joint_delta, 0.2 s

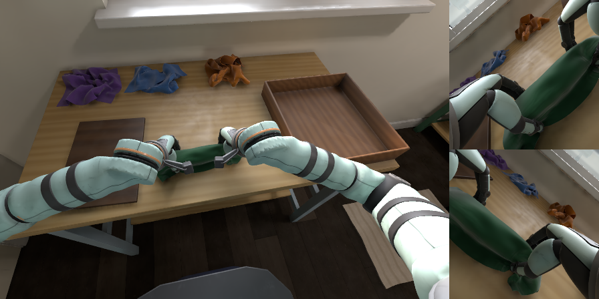R joints 46 41 -42 124 55 -101 96, 491 -87 14, 2 18 -98, 100 9 3, 17, tips 12 20 105, 15 53 107, 3 46 105. L joints 59 39 -56 121 55 -103 112, 488 40 14, 2 -17 -98, -100 5 -3, 42, tips 13 -5 104, 18 -60 105, 3 -59 105. Torso joints 151. Base. Camera 201 -16 488, 52 -14 -84, -18 -98 5

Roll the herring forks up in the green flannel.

R503500502503506494503485t503525492i502479493m500494497 L501501502504504497501485t502471495i499515496m500508498
